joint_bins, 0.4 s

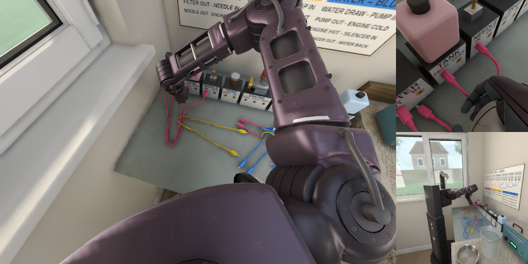R joints 103 23 -126 103 -108 64 24, 542 -70 63, 56 40 -73, -16 -81 -56, 9, tips 15 24 91, 15 55 92, 5 36 62, -8 34 56, -18 33 50. Torso joints 638. Base. Head -19 62. Camera 112 -23 519, 44 -15 -88, -33 -94 0

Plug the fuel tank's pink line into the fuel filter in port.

131 104 110 127 123 144 62 30 128 128 128 128 128 128 128 128 128 128 128 128 128 128 128 128 128 128 128 128 128
